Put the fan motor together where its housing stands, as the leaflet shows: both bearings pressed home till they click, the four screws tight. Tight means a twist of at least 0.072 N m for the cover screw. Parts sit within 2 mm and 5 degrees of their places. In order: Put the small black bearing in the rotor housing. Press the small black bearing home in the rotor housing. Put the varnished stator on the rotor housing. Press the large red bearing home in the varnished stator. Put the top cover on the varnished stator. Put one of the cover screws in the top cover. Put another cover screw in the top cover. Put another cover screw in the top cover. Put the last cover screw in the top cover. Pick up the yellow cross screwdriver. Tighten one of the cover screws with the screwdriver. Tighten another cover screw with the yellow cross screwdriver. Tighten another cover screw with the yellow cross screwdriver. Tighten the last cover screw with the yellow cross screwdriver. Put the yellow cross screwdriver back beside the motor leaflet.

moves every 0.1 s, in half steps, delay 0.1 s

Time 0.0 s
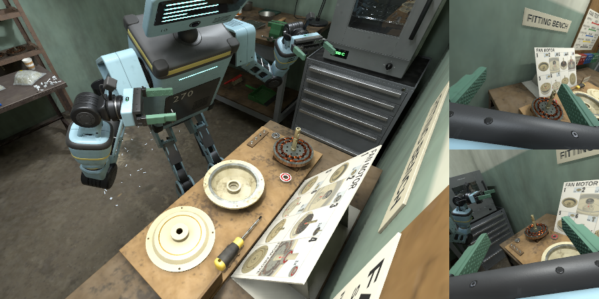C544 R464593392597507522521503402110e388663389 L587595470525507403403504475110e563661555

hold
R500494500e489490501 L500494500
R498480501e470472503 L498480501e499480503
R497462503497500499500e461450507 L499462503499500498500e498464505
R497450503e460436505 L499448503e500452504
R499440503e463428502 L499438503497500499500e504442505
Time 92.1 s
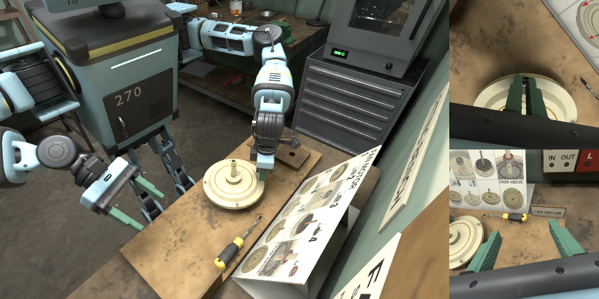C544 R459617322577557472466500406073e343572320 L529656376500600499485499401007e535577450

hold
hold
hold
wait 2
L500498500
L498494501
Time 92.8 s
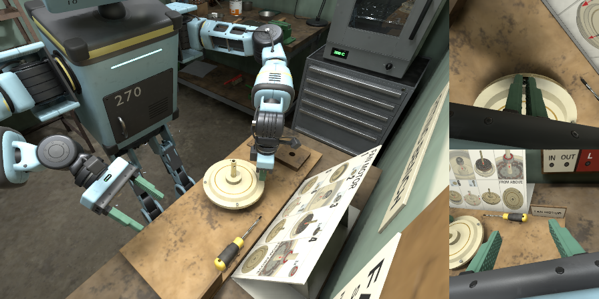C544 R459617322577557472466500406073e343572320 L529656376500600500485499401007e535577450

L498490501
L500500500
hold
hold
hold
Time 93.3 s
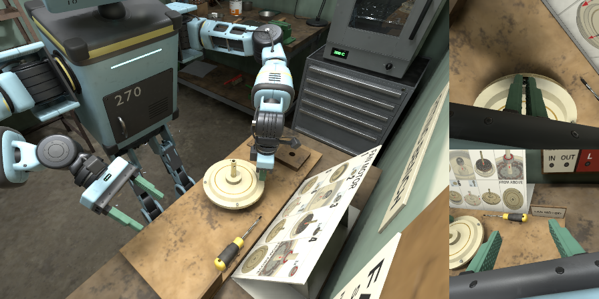C544 R459617322577557472466500406073e343572320 L529656376500600499485499401007e535577450

hold
hold
L500498500
L500494500
L498490501
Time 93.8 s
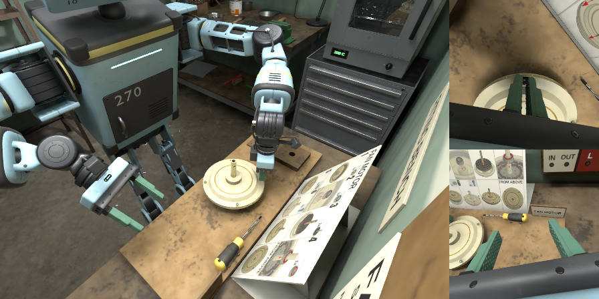C544 R459617322577557472466500406073e343572320 L529656376500600500485499401007e535577450

L500500500
hold
hold
hold
hold
hold
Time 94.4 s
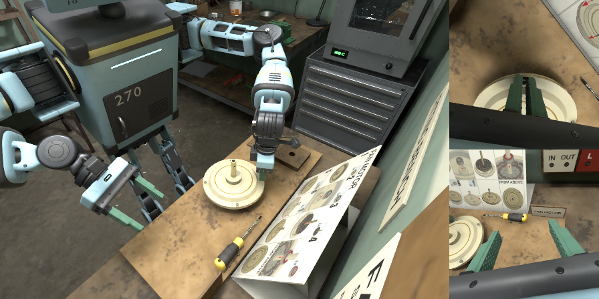C544 R459617322577557472466500406073e343572320 L529656376500600500485499401007e535577450

hold
L498496501
L498490501
L500500500
hold
hold
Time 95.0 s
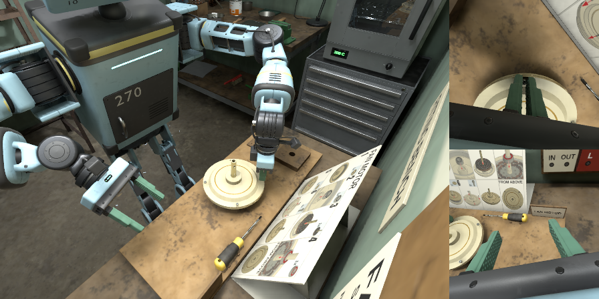C544 R459617321577557472466500406073e343572320 L529656376500600500485500401007e535577450

hold
hold
hold
hold
L500496500
L498490501
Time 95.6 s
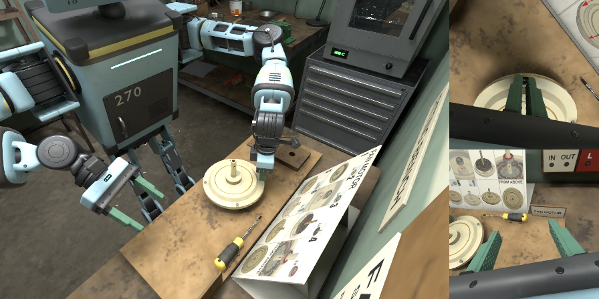C544 R459617322577557472466500406073e343572320 L529656376500600500485499401007e535577450

L498486501
L500500500
hold
hold
hold
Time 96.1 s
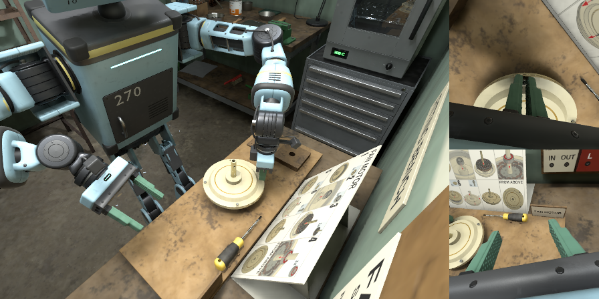C544 R458617322577557472466500406073e343572320 L529656377500600499485499401007e535577450

hold
hold
L498498501
R500500500 L500494500
L500490500
L500488500
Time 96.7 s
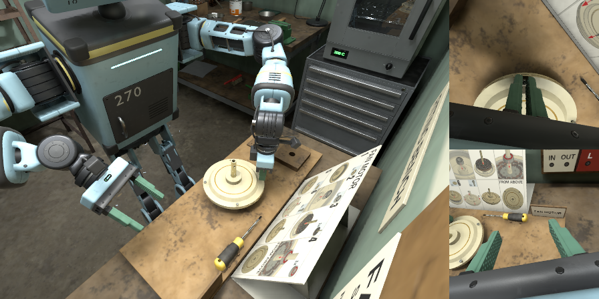C544 R459617322577557472466500406073e343572320 L529655376500600499485499401007e535577450

L500490500
hold
L501502497
L501506497
L500508500
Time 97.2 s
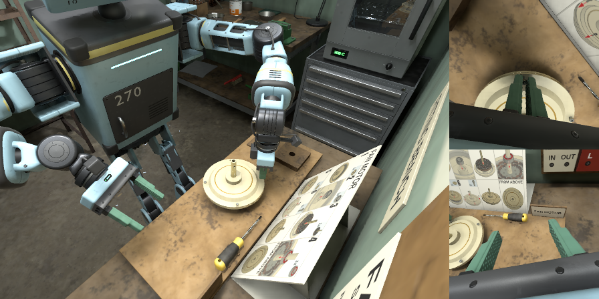C544 R459617322577557472466500406073e343572320 L529654376500600499485499401007e535576450

L500510500
L500510500
L500500500
hold
hold
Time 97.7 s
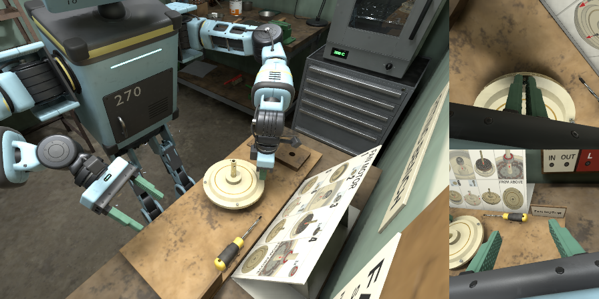C544 R459617322577557472466500406073e343572320 L529654376500600499485499401007e535577450

hold
hold
hold
L500494500
L498488501
L497484499
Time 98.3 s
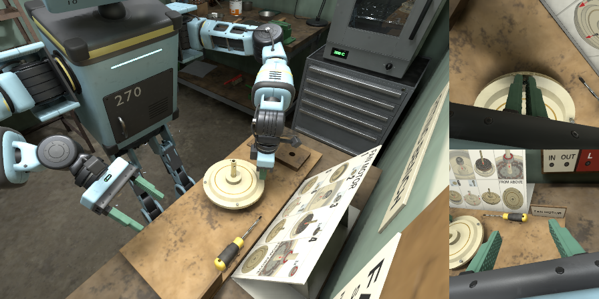C544 R459617322577557472466500406073e343572320 L529654376500600499485499401007e535577450

L497484499
L500490500
hold
hold
hold
hold
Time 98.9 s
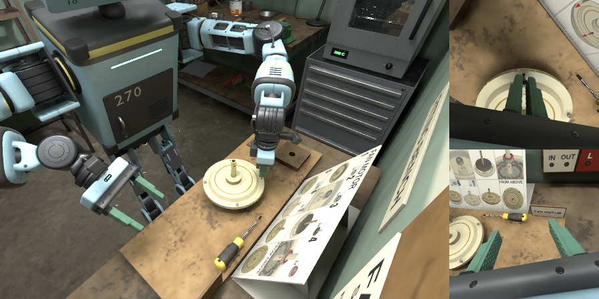C544 R459617322577557472466500406073e343572320 L529651376500600499485499401007e535575451

hold
L500504500
L500508500
L500510500
L500510500
L500510500
L500510500
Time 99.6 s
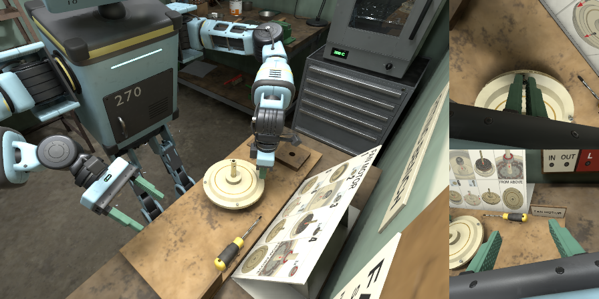C544 R459617322577557472466500406073e343572320 L529653376500600499485499401007e535576450

L500510500
L500512500
L500500500
hold
hold
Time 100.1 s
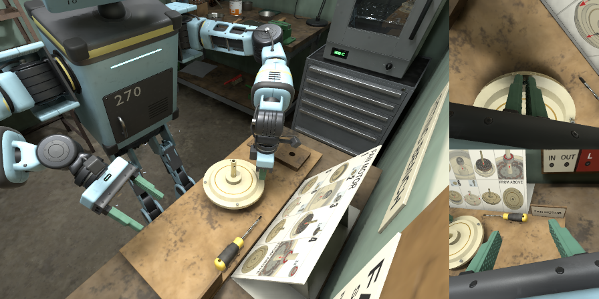C544 R458617322577557472466500406073e343572320 L529654376500600499485499401007e535577450

hold
hold
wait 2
L500496500
L500492500
L500490500
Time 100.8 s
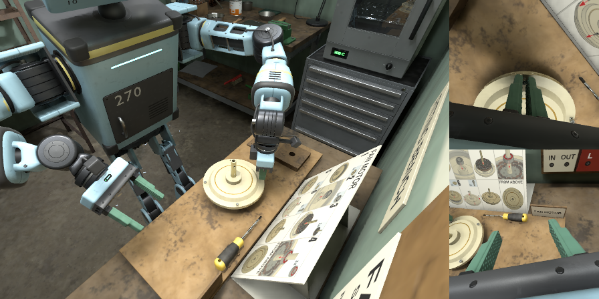C544 R459617322577557472466500406073e343572320 L529654376500600499485499401007e535577450

L500494500
L499500498
L501506497
L500508500
L500500500
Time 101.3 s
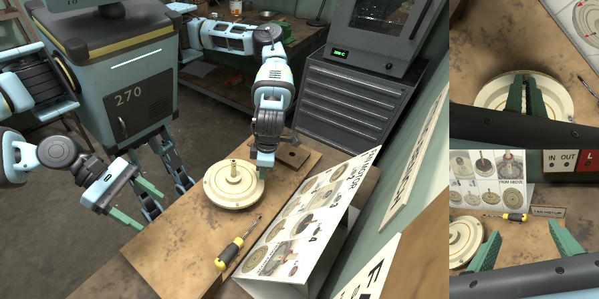C544 R459617322577557472466500406073e343572320 L529653376500600499485499401007e535577450

hold
hold
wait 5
L501498502
hold
L501498502
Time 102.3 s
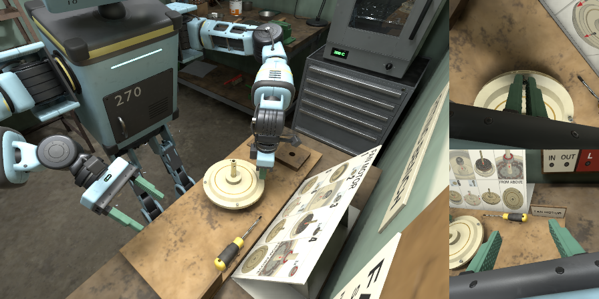C544 R459617322577557472466500406073e343572320 L529653376500600500485499401007e535577450

L501502502
L501506502
L500510500
L500510500
L500510500
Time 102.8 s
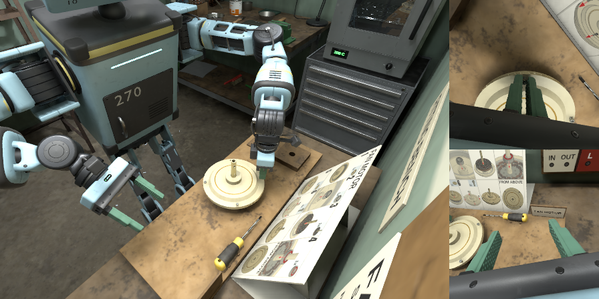C544 R459617322577557472466500406073e343572320 L529654376500600499485499401007e535577450

L500510500
L500508500
L500508500
L500500500
hold
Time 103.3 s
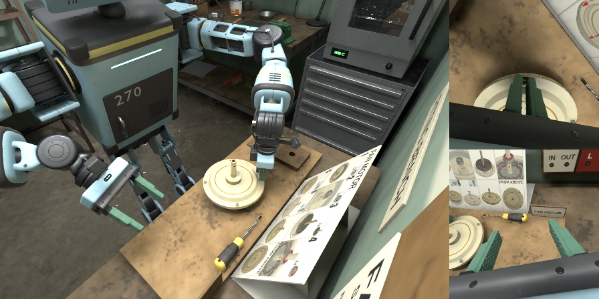C544 R459617322577557472466500406073e343572320 L529656376500600500485500401007e535578450

hold
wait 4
L500502500
L500504500
L500506500
L500508500
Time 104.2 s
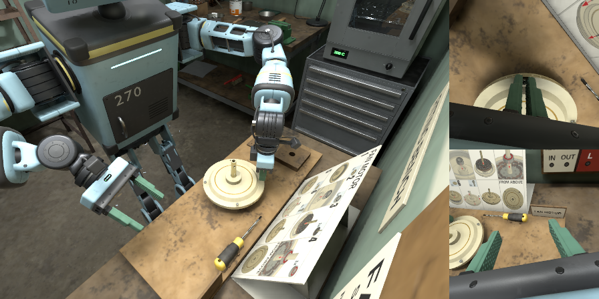C544 R459617322577557472466500406073e343572320 L529656376500600500485499401007e535578450

hold
L500500500
hold
hold
hold
hold
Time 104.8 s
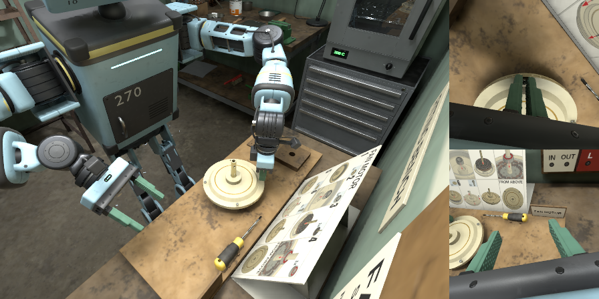C544 R459617322577557472466500406073e343572320 L529656376500600500485499401007e535578450

hold
hold
L500494500
L500490500
L500500500
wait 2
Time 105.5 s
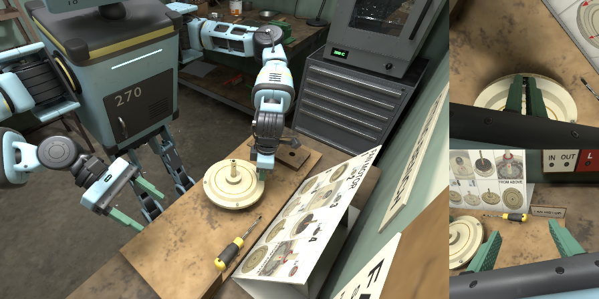C544 R459617321577557472466500406073e343572320 L529656376500600500485500401007e535578450

hold
hold
hold
hold
L500502500
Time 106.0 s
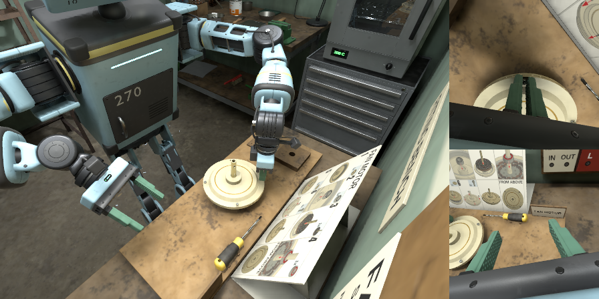C544 R459617322577557472466500406073e343572320 L529656376500600500485499401007e535578450

L500504500
L500506500
L500508500
hold
L500500500
hold
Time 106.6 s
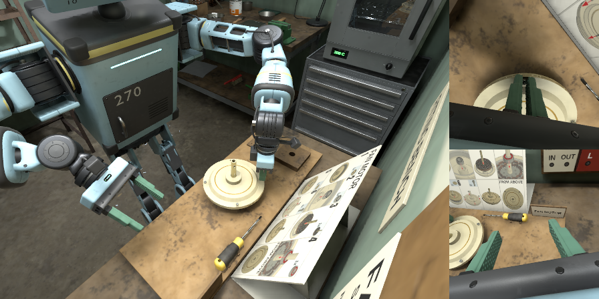C544 R459617322577557472466500406073e343572320 L529656376500600499485499401007e535578450

hold
hold
hold
hold
hold
L500496500
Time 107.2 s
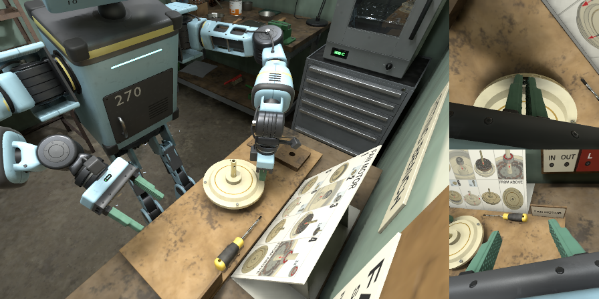C544 R459617322577557472466500406073e343572320 L529656376500600500485499401007e535578450

L500492500
L500486500
L500500500
hold
hold
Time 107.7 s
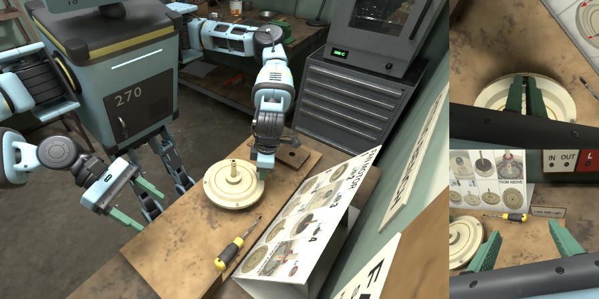C544 R459617322577557472466500406073e343572320 L529655376500600499485499401007e535578450

hold
hold
hold
hold
L500504500
L500506500
